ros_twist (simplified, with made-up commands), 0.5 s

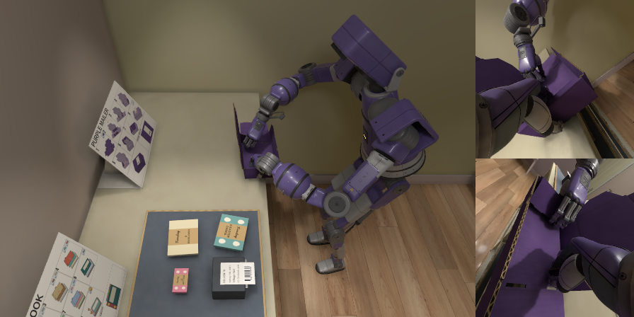R 486 -190 856, 27 -16 -95, 48 88 -1, 2, tips 14 37 123, 21 51 122, 4 56 125, -13 53 122. L 484 -2 866, 17 -6 -98, 6 100 -5, 44, tips 16 -29 124, 21 -88 125, 4 -90 125, -13 -87 122. Base. Camera 717 965 2048, -10 -67 -74, -99 13 1

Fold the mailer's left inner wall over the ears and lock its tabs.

right_twist: {linear: {x: 0.000, y: 0.000, z: 0.000}, angular: {x: 0.00, y: 0.00, z: 0.00}}
right_gripper: {position: 0.008}
right_thumb: {thumb_x: -0.001, thumb_y: 0.002, thumb_z: 0.000}
right_index: {index_x: 0.000, index_y: 0.000, index_z: 0.000}
right_middle: {middle_x: 0.000, middle_y: 0.000, middle_z: 0.000}
right_ring: {ring_x: 0.000, ring_y: 0.000, ring_z: 0.000}
left_twist: {linear: {x: 0.000, y: 0.000, z: 0.000}, angular: {x: 0.00, y: 0.00, z: 0.00}}
left_gripper: {position: 0.010}
left_thumb: {thumb_x: 0.003, thumb_y: -0.038, thumb_z: -0.016}
left_index: {index_x: 0.001, index_y: 0.026, index_z: -0.003}
left_middle: {middle_x: 0.000, middle_y: 0.018, middle_z: -0.002}
left_ring: {ring_x: 0.000, ring_y: 0.012, ring_z: 0.000}
cmd_vel: {linear: {x: 0.000, y: 0.000}, angular: {z: 0.002}}
